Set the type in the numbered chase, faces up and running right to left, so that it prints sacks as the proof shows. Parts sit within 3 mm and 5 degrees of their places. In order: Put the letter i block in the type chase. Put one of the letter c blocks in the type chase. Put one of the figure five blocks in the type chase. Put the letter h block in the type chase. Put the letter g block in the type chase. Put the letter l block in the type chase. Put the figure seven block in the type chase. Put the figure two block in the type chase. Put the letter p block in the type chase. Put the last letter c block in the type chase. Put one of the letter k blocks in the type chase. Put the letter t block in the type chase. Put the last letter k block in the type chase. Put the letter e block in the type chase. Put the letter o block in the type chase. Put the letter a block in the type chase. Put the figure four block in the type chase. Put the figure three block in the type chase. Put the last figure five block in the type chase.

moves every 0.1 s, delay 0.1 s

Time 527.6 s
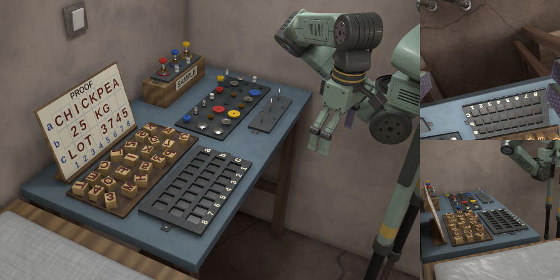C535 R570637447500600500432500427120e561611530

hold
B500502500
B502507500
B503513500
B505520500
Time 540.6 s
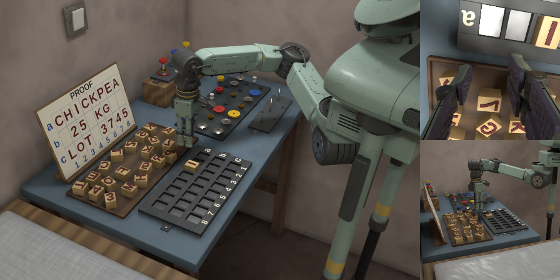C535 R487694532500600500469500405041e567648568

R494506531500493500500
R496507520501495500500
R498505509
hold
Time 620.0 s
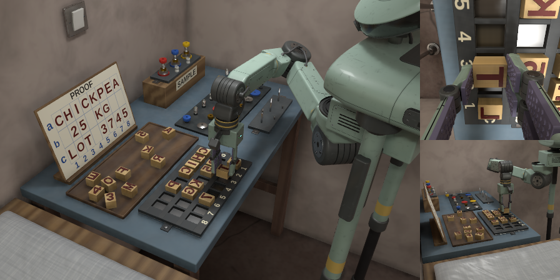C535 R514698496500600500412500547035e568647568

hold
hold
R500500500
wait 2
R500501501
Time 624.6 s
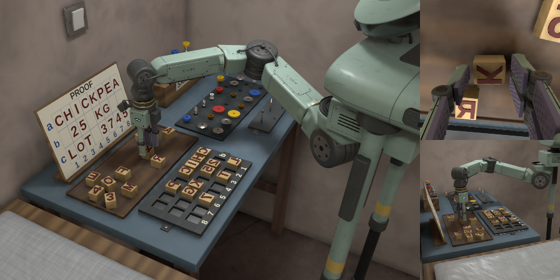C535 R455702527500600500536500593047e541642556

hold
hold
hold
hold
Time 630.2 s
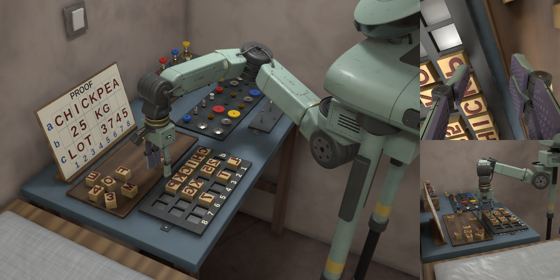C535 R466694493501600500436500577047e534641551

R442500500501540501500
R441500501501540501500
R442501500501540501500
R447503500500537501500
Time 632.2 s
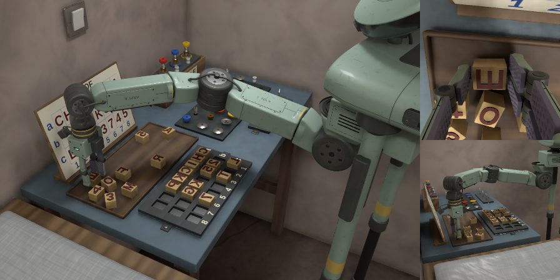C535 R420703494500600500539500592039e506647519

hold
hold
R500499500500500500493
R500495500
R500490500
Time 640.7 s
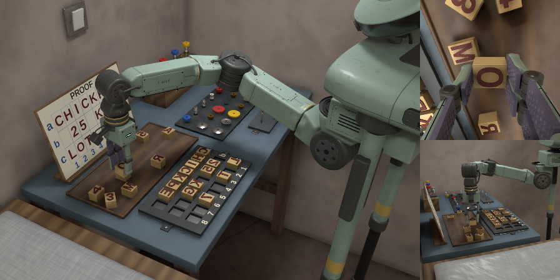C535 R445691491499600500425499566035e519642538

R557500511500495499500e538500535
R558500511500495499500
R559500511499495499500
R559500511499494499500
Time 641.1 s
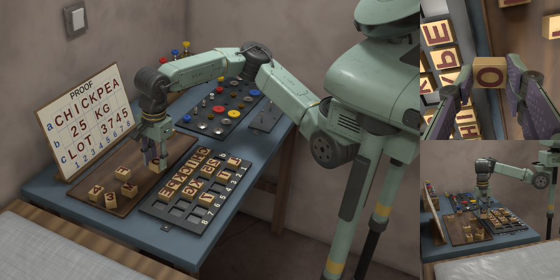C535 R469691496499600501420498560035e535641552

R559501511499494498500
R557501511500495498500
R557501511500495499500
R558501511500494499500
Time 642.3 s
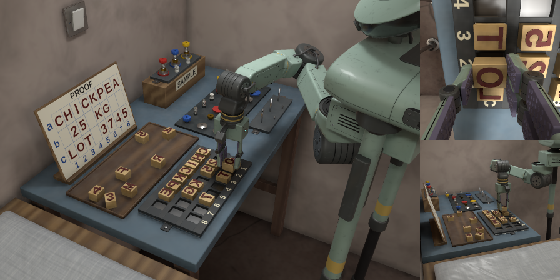C535 R518698505500600500412500547035e579650570

hold
hold
hold
R499501500
R499502500
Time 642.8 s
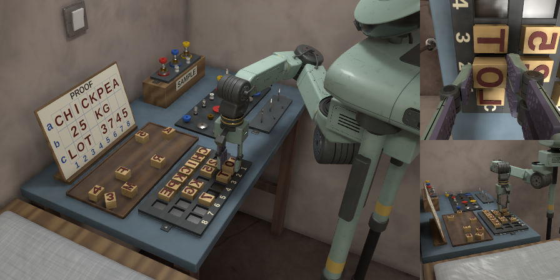C535 R518700504500600500411500547035e579651570

R499504500
R500506500
R500506500
R500507500
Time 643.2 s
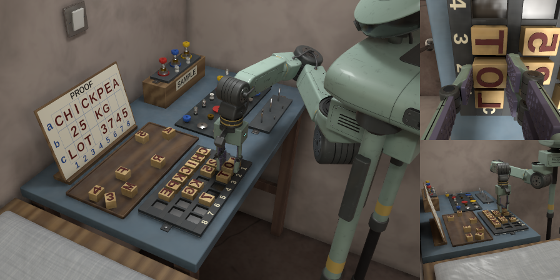C535 R518701505500600500411500547035e579652571

R500508500
R500508500500500500510
R500507500500500500505
hold
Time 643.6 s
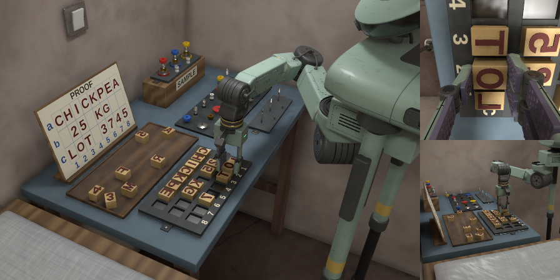C535 R518702505500600500411500547036e579652571

hold
hold
R500497500
R500493500
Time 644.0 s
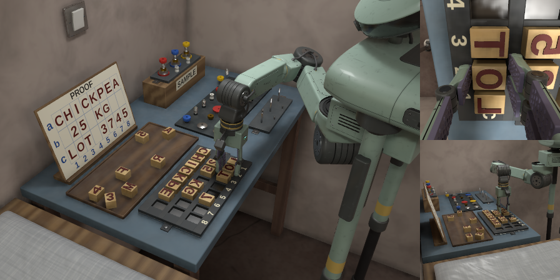C535 R518704504500600500412500547041e579653571

R500488500
R499486501500501500500
R495485506500506500500
R488485512500513500505
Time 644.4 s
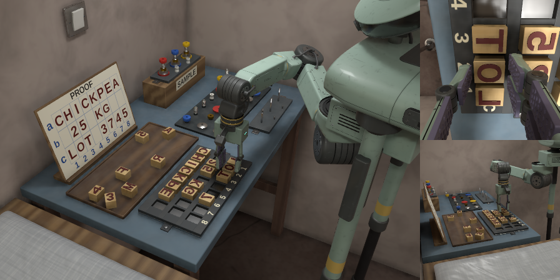C535 R518699505500600500412500547041e579650570

R478488521500522499500
R469493530500531500500
R462497538500540500500
R458498542500545500500
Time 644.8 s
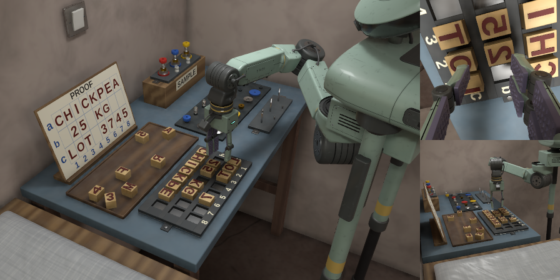C535 R509694513500600500430500572046e579646569

R455499545500547500500
R454500546501547501500e482492495
R454501545501547501500e479494495
R455501544501547501500e475496494
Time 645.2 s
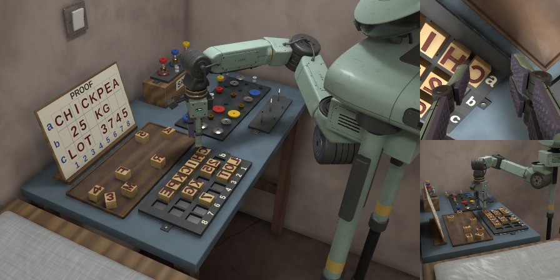C535 R491694532501600499489501599046e573641568

R458502541501544501500e475496493
R464503535501537501500
R474505526501528501500
R483507517501518501500
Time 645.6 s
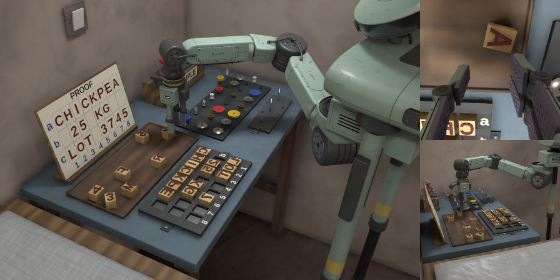C535 R474694549501600499549501587046e563640565

R491506508501509500500
hold
hold
R500500500
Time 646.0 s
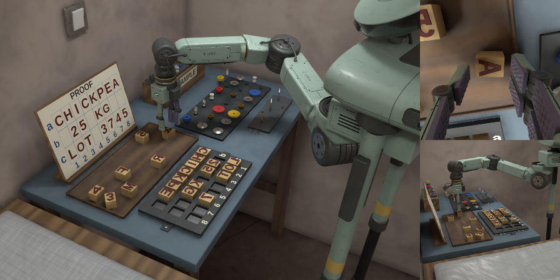C535 R470696553501600500563500578046e559640564

R500501501
R500505501
R500509500
R500513500500501500500
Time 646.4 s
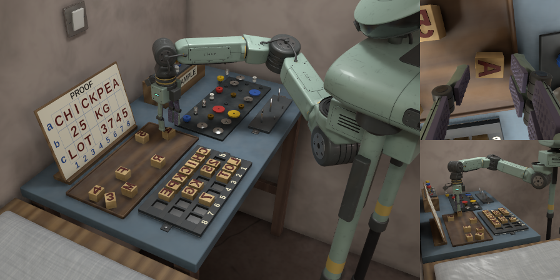C535 R470697554500600500563500578046e559641564

R500514500
R500512500
R500508500500500501483
hold
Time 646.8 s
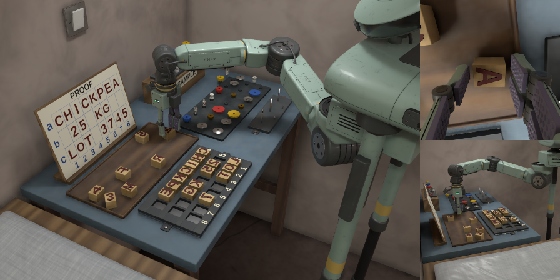C535 R470702554501600500564500577046e559643565

hold
hold
hold
hold
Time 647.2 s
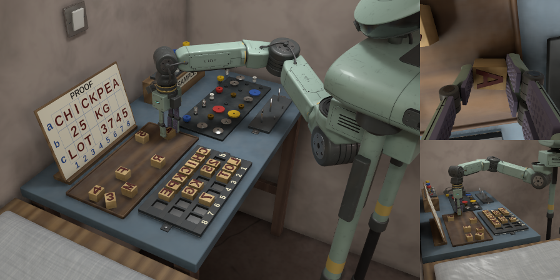C535 R470703554500600500564500577036e560643565

R500499500500500500493
R500495500
R500490500
R500485500
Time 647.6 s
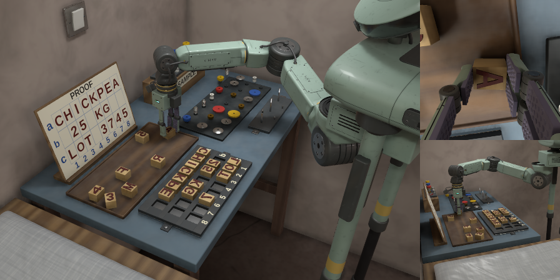C535 R470702554500600500564500577035e560643565

R500482498500499499500
R500481492500495499500
R500482483500489500500
R500485468500481500500
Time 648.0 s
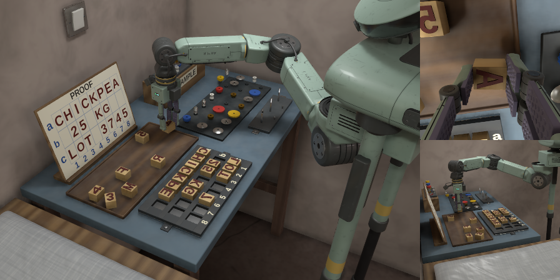C535 R470694551500600500560500580035e559640564

R500490456500474500500
R500495444500467500500
R500498439500463500500
R500499434500460500500
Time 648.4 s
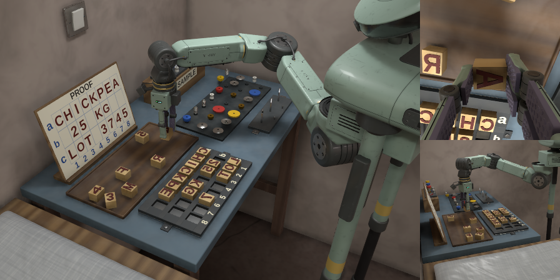C535 R470691532500600501523500597035e556638562

R500500434499460500500
R500500435499461499500
R500500434499461499500
R500501434499461500500
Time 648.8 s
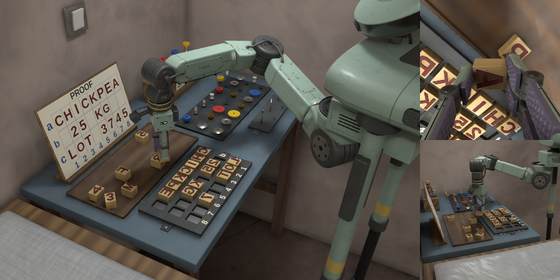C535 R469691504500600501465499594035e544638557

R501502435499461500500
R500503440499464500500
R500504449500470500500
R500509463500478500500
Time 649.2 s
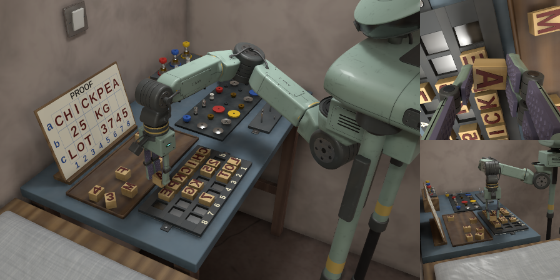C535 R469692478500600500422500563035e529640547

R500513476499485500500
R500515488499492500500
R500515496
R500512500e499509502
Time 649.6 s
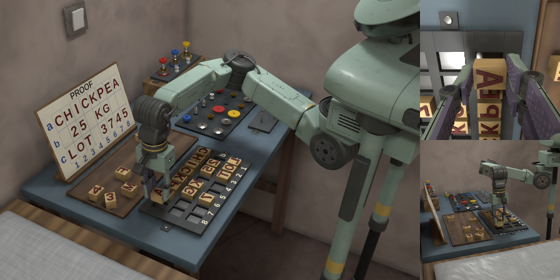C535 R469697469500600500411500546035e522643541

R500508501
R500504500
R500501500
hold
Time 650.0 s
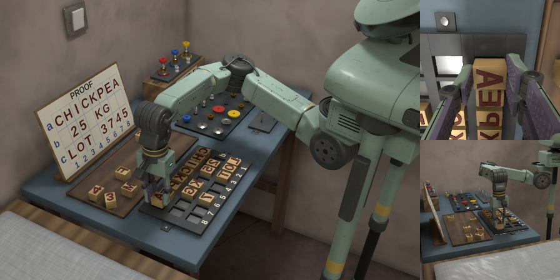C535 R469700469500600500412500547035e522645542

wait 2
R500501500
hold
R500504500
R500506500
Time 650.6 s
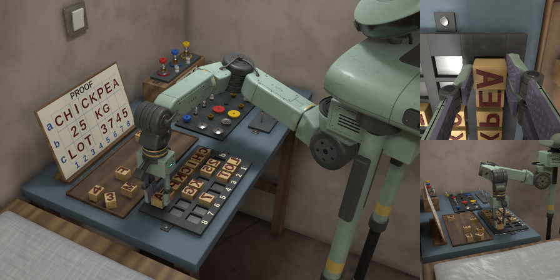C535 R469700469500600500412500547035e522646542

R500507500
R500505499
R500504499
R500503500500500500510
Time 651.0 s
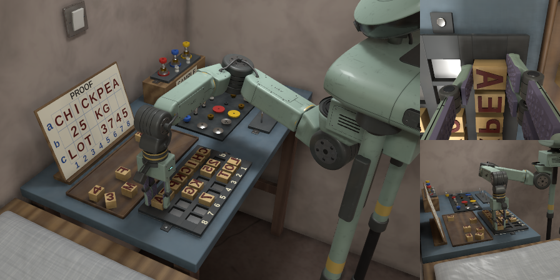C535 R469703469500600500412500547035e522647542

R500502500500500500505
hold
hold
R500499500
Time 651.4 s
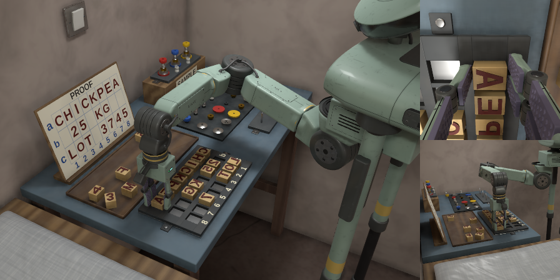C535 R469703469500600500412500547041e522647542

R500496500
R500493500
R500489500
R499486500500499500500
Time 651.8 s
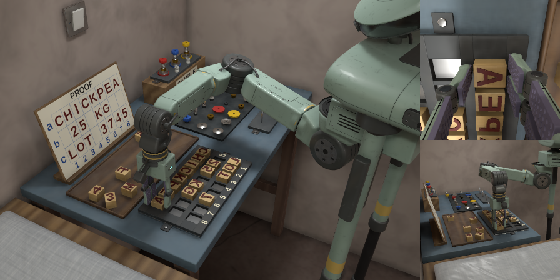C535 R469702469500600500412500547041e522646542

R495484501500495500500
R489485503500489500506
R481489504500479500500
R473493506500471500500
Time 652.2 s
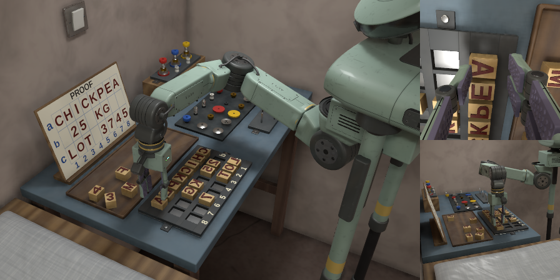C535 R466695470500600500407500536043e521644541

R466497507500465500500
R461499508500460501500
R460500509500457501500
R459500509500456501500
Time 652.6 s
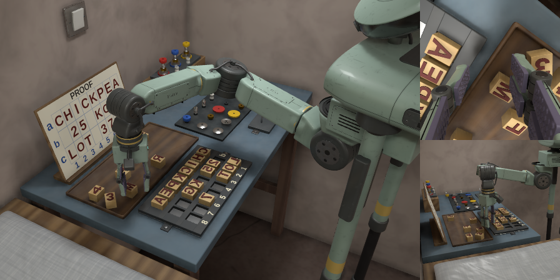C535 R451694473500600500401500484047e516647536

R459501509500456500500
R460501509500457501500
R464502507500461501500
R469503507501466501500
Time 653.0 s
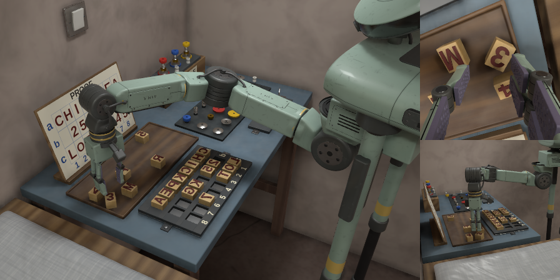C535 R435694477501600499429500429047e510649527

R476505505501475501500
R484507504500484502500
R493505502500492501500
hold
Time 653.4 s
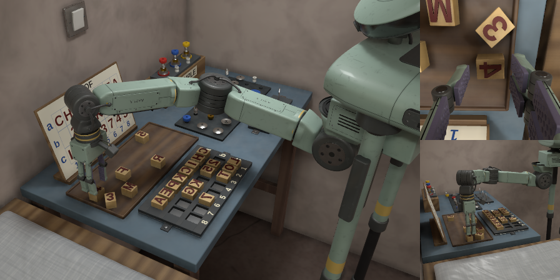C535 R426696479500600500456500410047e505650519

hold
R499500500500500501500
R499500500
hold
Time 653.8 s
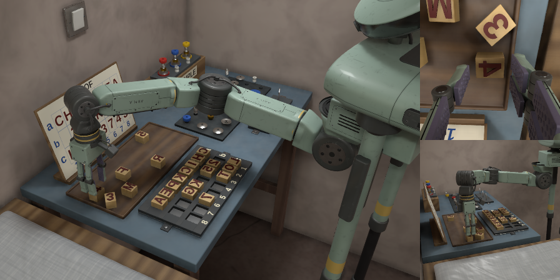C535 R426696479500600500457500410047e505650519

R500504500
R500509500
R500513500
R500514500
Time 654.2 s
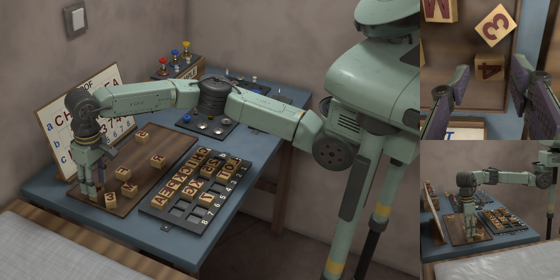C535 R426699479500600500457500410047e505651519

R500511500
R500508500500500500483
hold
hold
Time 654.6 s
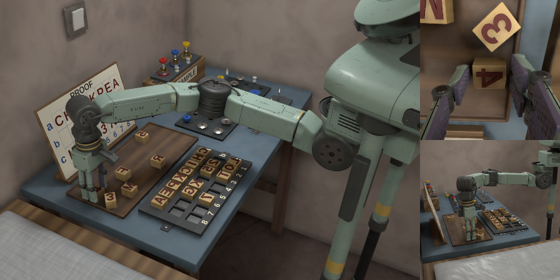C535 R426703479500600500457500410045e505654520

hold
hold
hold
R500499500500500500493
R500495500
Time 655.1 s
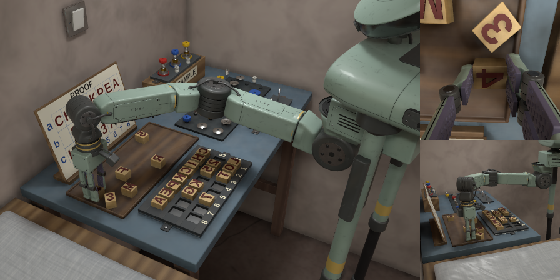C535 R426703479500600500457500410035e505654520

R500490500
R500486500
R501483499
R507481498500504500500
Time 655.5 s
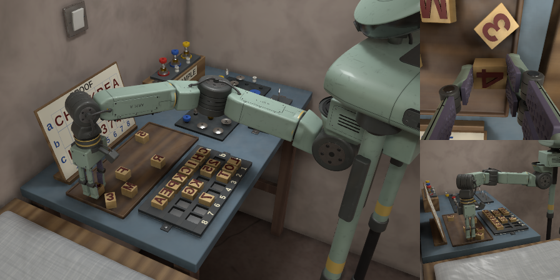C535 R426699479500600500457500410035e505652520

R515481497500510500500
R527485495500517500500
R537490494500524499500
R547494492500530499500
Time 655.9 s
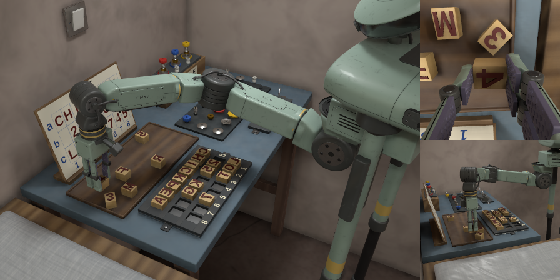C535 R432692477499600500445500416035e508648523

R552497490499534499500
R556499489499536499500e520498528
R556500490500537499500e519497524
R555500490500536498500
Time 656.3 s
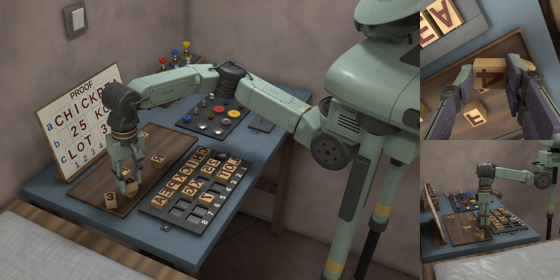C535 R453690473499600500413499451035e516646536

R556501489499537499500
R555500489499536499500
R555501489499536499500
R550503490500533498500
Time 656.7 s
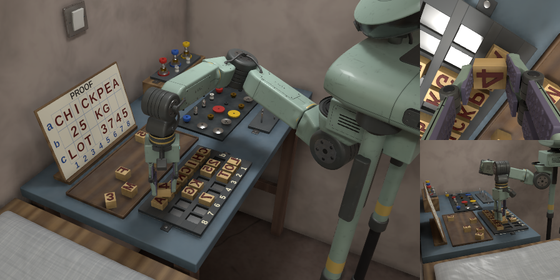C535 R476691468499600500400499502035e525642544

R544505492500529499500
R531509494499521499500
R521513496499514499500
R510515498
